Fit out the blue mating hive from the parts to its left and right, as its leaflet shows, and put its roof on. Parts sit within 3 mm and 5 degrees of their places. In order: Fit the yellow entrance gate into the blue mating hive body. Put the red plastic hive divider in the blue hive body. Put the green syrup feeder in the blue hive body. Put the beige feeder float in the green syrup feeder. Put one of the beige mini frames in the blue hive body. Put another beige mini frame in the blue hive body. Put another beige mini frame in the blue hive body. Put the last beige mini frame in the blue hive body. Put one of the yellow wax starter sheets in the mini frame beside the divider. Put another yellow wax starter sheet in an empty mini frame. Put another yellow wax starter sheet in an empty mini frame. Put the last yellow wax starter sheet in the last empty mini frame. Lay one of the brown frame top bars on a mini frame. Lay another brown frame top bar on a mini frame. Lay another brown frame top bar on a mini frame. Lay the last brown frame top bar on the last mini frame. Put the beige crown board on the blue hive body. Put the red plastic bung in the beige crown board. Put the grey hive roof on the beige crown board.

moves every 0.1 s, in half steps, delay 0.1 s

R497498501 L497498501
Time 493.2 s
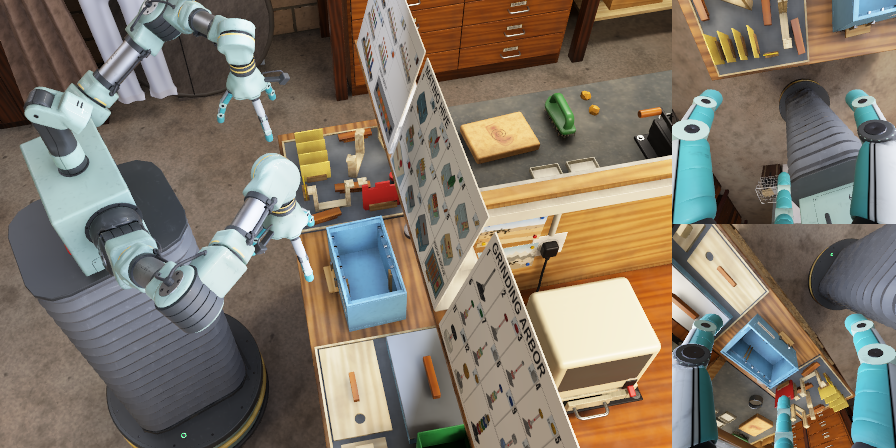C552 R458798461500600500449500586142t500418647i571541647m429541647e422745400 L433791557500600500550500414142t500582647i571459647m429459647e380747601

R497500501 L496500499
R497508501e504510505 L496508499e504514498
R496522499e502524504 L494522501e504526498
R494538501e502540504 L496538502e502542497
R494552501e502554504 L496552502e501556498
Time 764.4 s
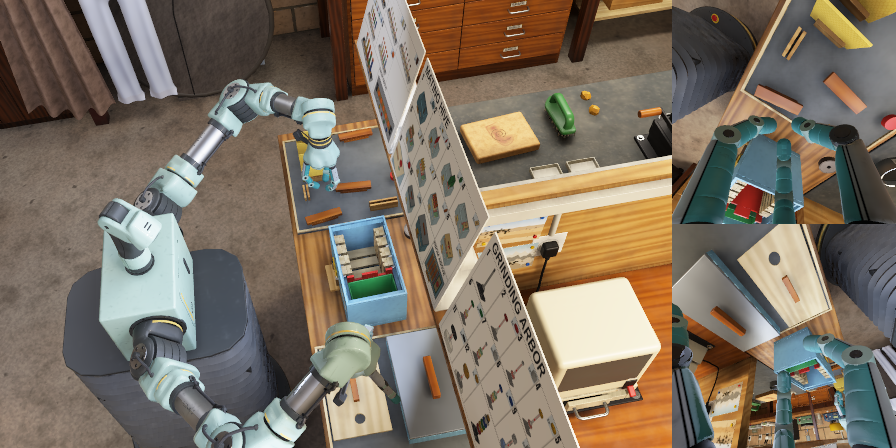C552 R494827410508593536437477574101t500391630i529516646m471517647e437805355 L471848551497600493524507597021t500519647i516491646m484491647e418810592

L472520601503448499500
L470522609503450499500
L470530616503456499500
L468536615503464499500
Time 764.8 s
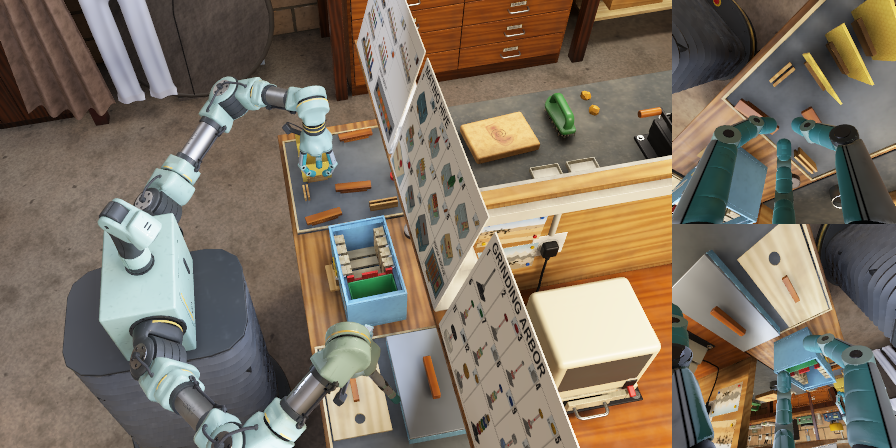C552 R494827410508593536437477574101t500391630i529516646m471517647e437805355 L467852566499600494497506600021t500519647i516491646m484491647e409814599

L474540595
L480536571501488498500
L488524540
hold
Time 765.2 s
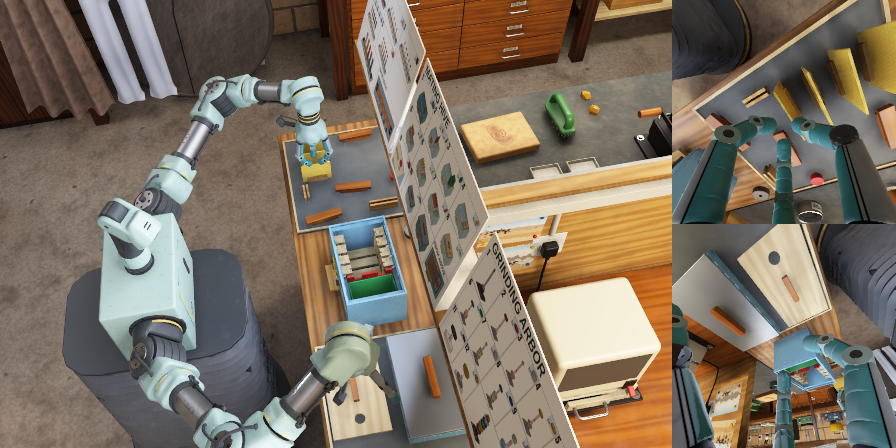C552 R494827410508593536437477574101t500391630i529516646m471517647e437805355 L464858581500600495485505599021t500519647i516491646m484491647e400818606

L497504505
hold
hold
hold
hold
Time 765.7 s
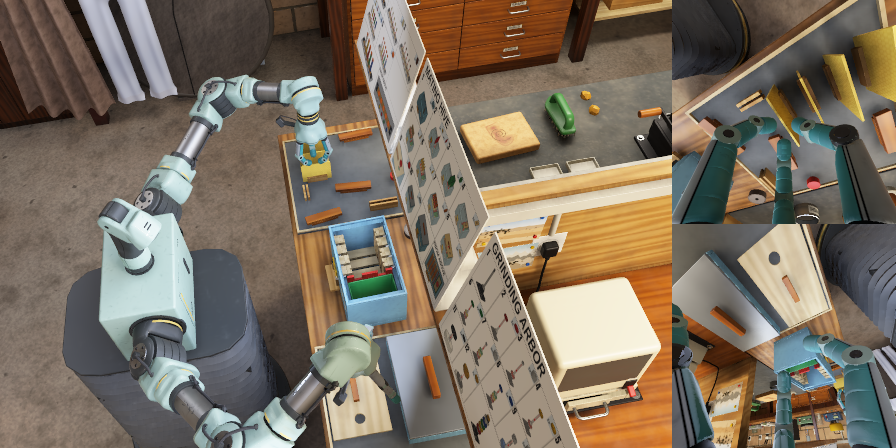C552 R494827410508593536437477574101t500391630i529516646m471517647e437805355 L464859582501600495484505599021t500519647i516491646m484491647e399820607

hold
hold
L499496497
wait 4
L499504494
L500510493
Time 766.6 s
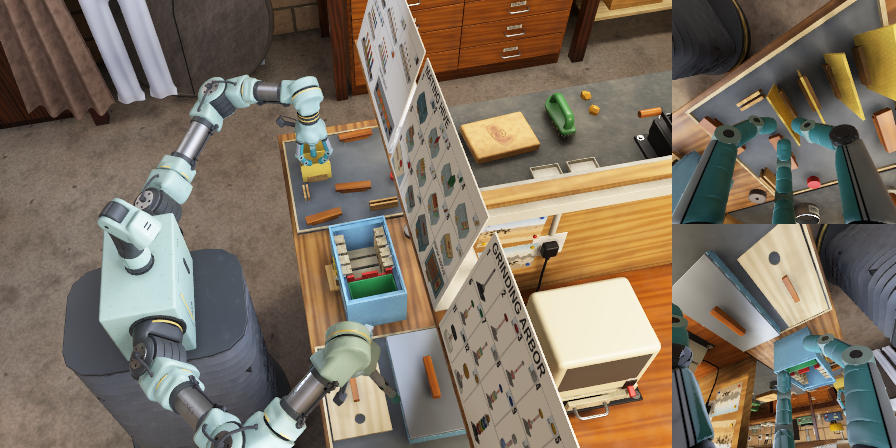C552 R494827410508593536437477574101t500391630i529516646m471517647e437805355 L464859582501600495484505599021t500519647i516491646m484491647e399819606

L500518493
L501522496
L499522497
L498520499
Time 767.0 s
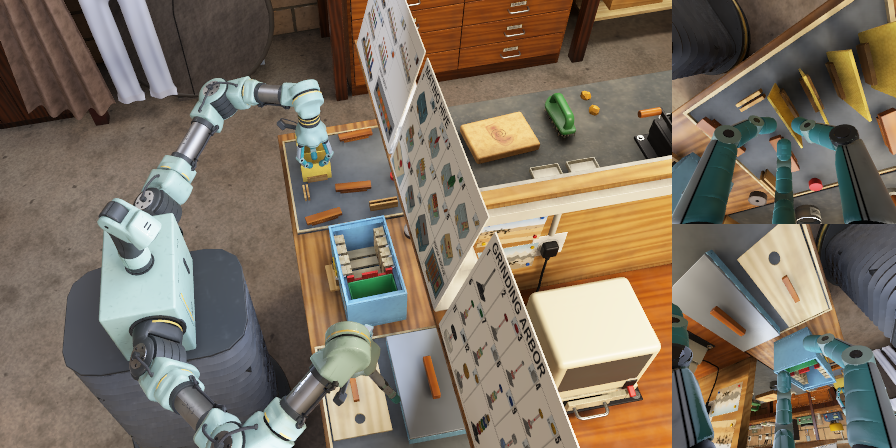C552 R494827410508593536437477574101t500391630i529516646m471517647e437805355 L464861581501600495484505599021t500519647i516491646m484491647e399821607

L498514499
hold
hold
hold
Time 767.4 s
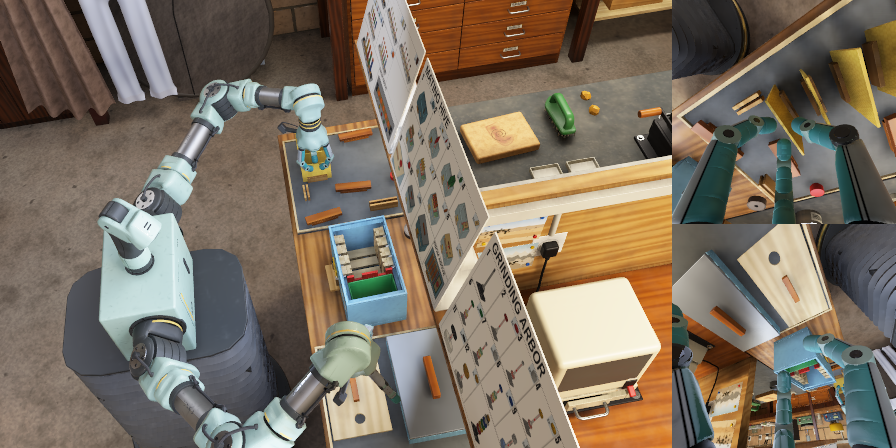C552 R494827410508593536437477574101t500391630i529516646m471517647e437805355 L464864581501600495484505599021t500519647i516491646m484491647e399822607

hold
Lt500495500i496502500m504502500
hold
Lt500495500i496503500m504502500
Lt500495500i496503500m504503500
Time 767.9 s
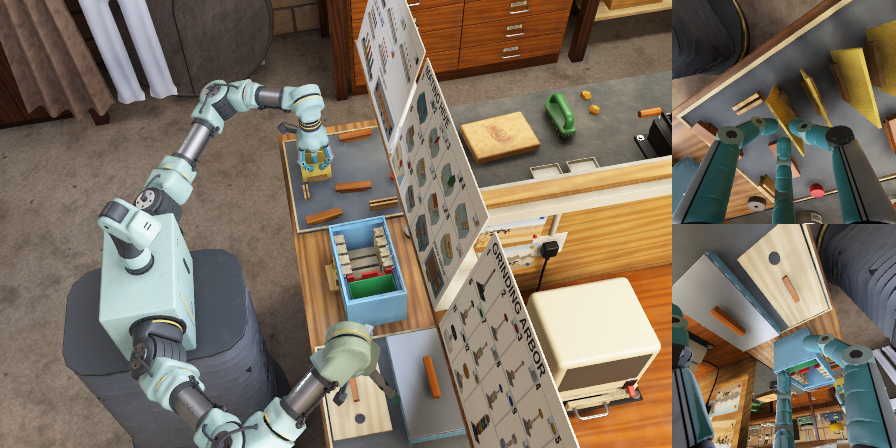C552 R494827410508593536437477574101t500391630i529516646m471517647e437805355 L464864581501600495484505599014t500515647i513492647m486492647e399823607

Lt500495500i496503500m504503500
Lt500495500i495502500m504503500
Lt500500499i495503500m505503500
Lt500501499i495503499m505503499
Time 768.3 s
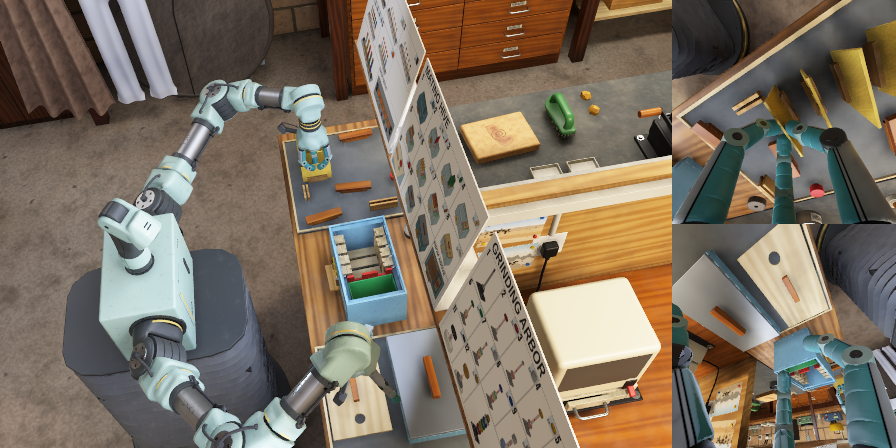C552 R494827410508593536437477574101t500391630i529516646m471517647e437805355 L464864581501600495484505599006t500511647i509494647m490494647e399823607

Li495504499m506503499
Lt500493497i494504496m506504496
Lt500483492i482511487m518510487
Lt500475485i472516475m527516476
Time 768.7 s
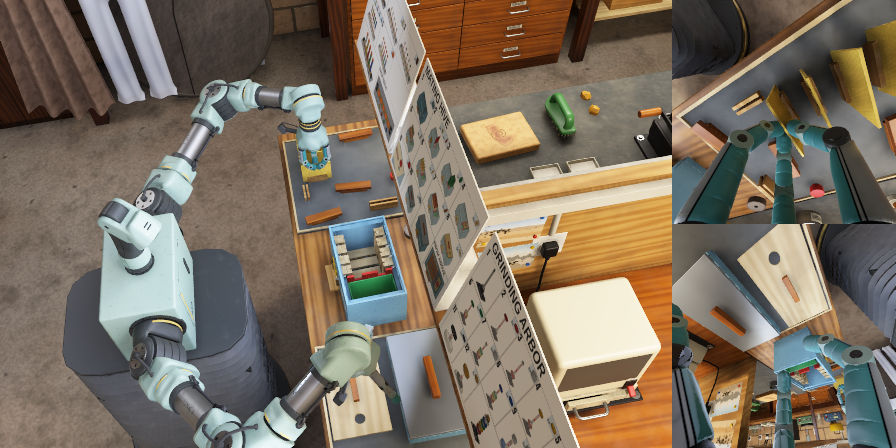C552 R494827410508593536437477574101t500391630i529516646m471517647e437805355 L464864581501600495484505599002t500512646i506496647m493496647e399823607

L496490499t500474483i470518472m529517473
L496476499
L499458494t500476484
L503444485
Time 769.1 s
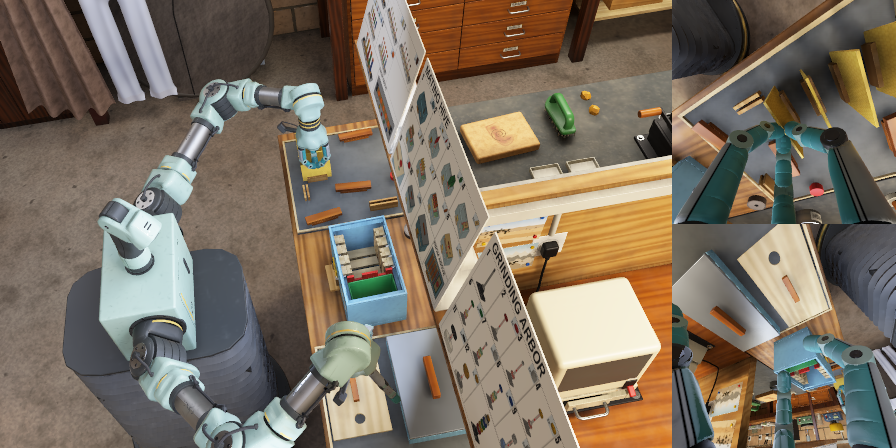C552 R494827410508593536437477574101t500391630i529516646m471517647e437805355 L464863581501600495484505599000t500509646i505496646m495496645e399822607

L511434462
L520428432
L528426406502498501500
L536428385
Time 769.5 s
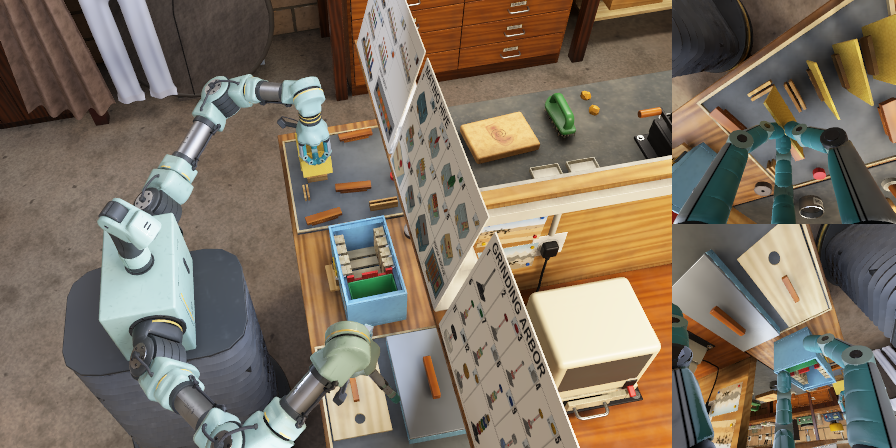C552 R494827410508593536437477574101t500391630i529516646m471517647e437805355 L466854575501600495484505599000t500509645i505496646m495496645e402817604

L539430375
L542434370503498499500
L541436367
L541436367
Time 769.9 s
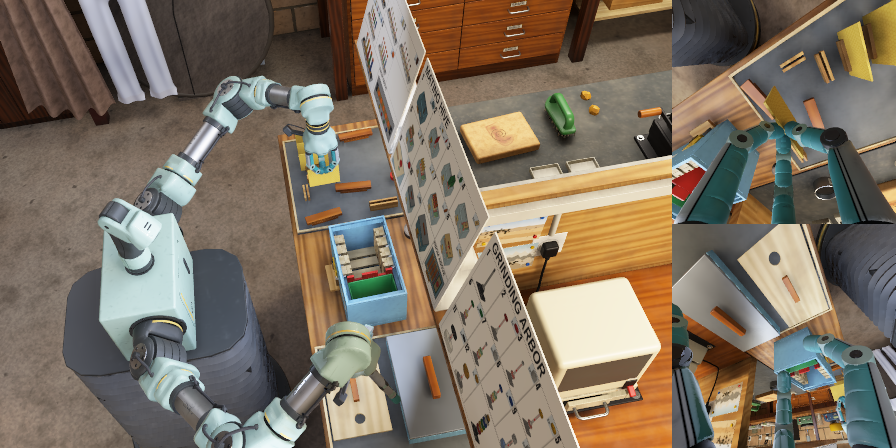C552 R494827410508593536437477574101t500391630i529516646m471517647e437805355 L472843556500600496483504599000t500509645i505496646m495496645e414809595

L541440367503500499500
L544442366
L547444366503498499500
L548448364
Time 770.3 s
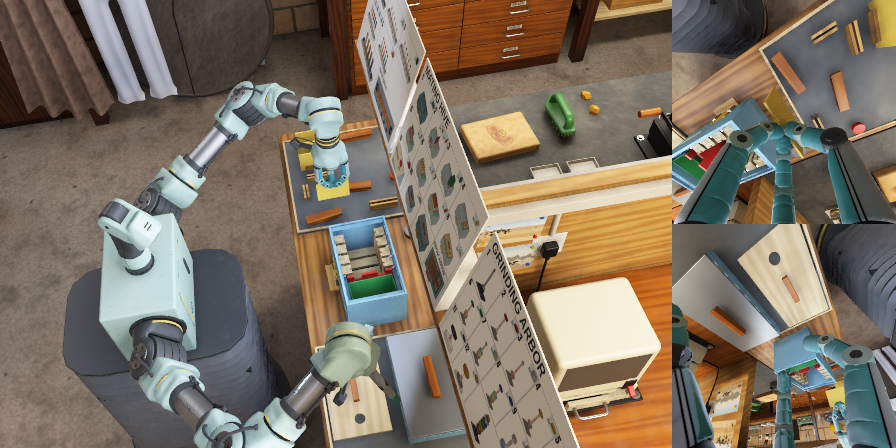C552 R494827410508593536437477574101t500391630i529516646m471517647e437805355 L479834536500600498483502599000t500509645i505496646m495496645e425801580

L548456364503498499500
L549468362
L550482361503500499500
L550494361
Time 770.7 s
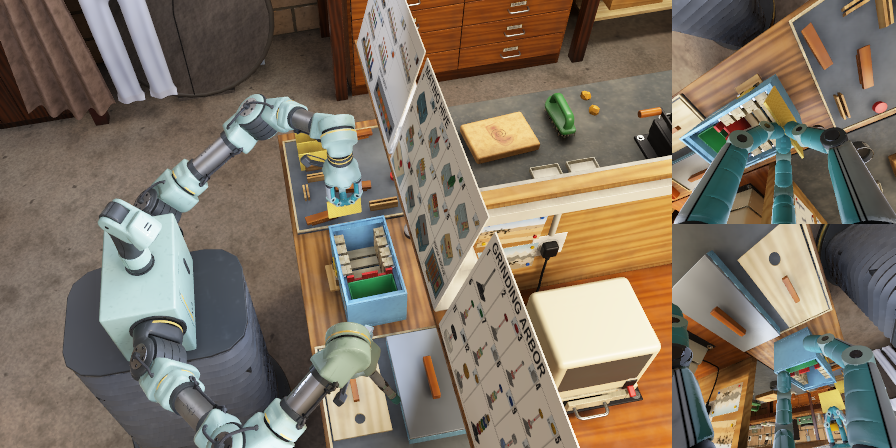C552 R494827410508593536437477574101t500391630i529516646m471517647e437805355 L487828515500600499482501598000t500509645i505496646m495496645e434794560

L550506365
L548516371500498500500
L540522390
L529526419
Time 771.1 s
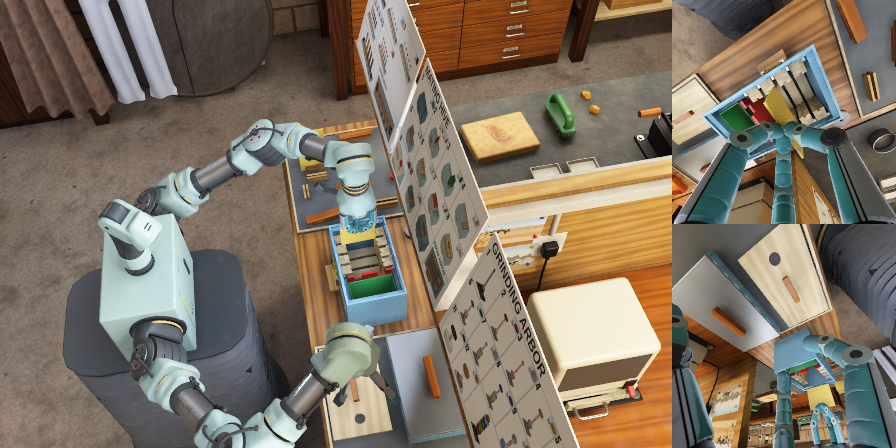C552 R494827410508593536437477574101t500391630i529516646m471517647e437804355 L495829494499600500482500598000t500509645i505496646m495496645e441793537

L517522449
hold
hold
hold
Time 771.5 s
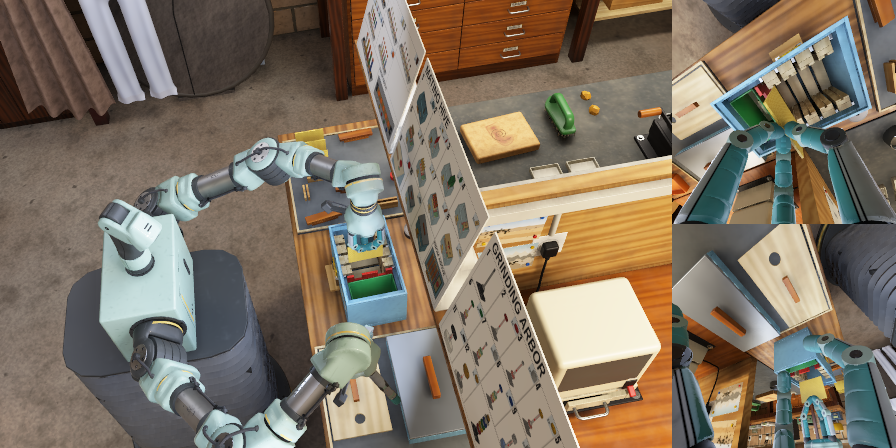C552 R494827410508593536437477574101t500391630i529516646m471517647e437804355 L498832485499600500481500598000t500509645i505496646m495496645e443796524

hold
hold
hold
hold
hold
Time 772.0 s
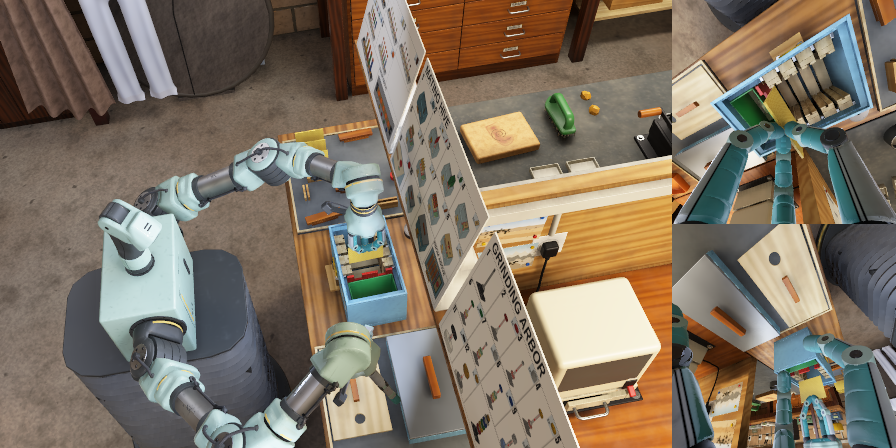C552 R494827410508593536437477574101t500391630i529516646m471517647e437804355 L498833485499600500481500598000t500509645i505496646m495496645e444796524

hold
hold
L494500506
hold
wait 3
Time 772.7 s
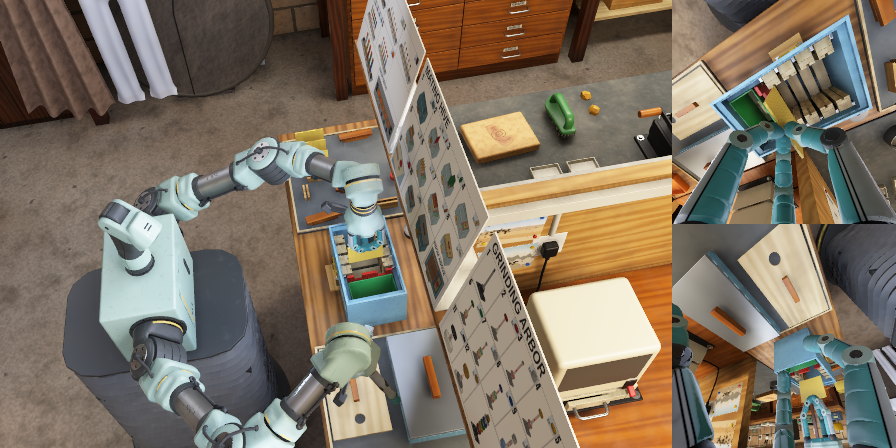C552 R494827410508593536437477574101t500391630i529516646m471517647e437804355 L498833486500600500481500598000t500509645i505496646m495496645e444797525

L496500502498500499500
L497502505496500499500
L498510506491500499500
L500516507490498501500
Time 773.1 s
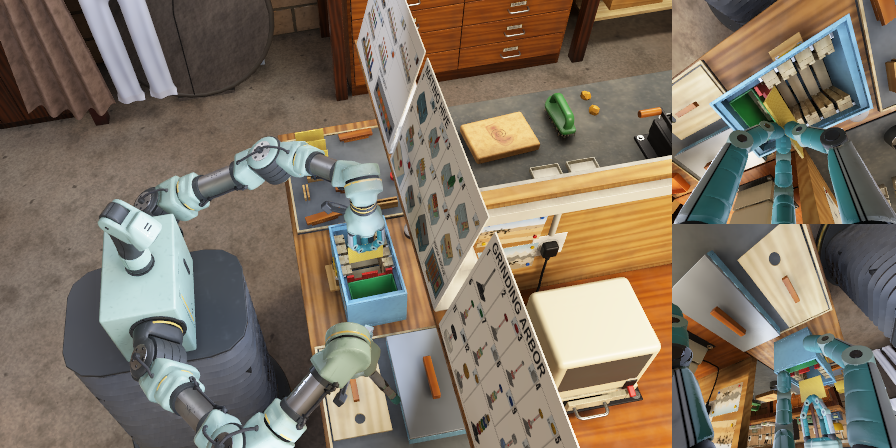C552 R494827410508593536437477574101t500391630i529516646m471517647e437804355 L498833486500600499481501598000t500509645i505496646m495496645e444797525

L498524506e516532520
L499526504
L496518502497500501500
hold
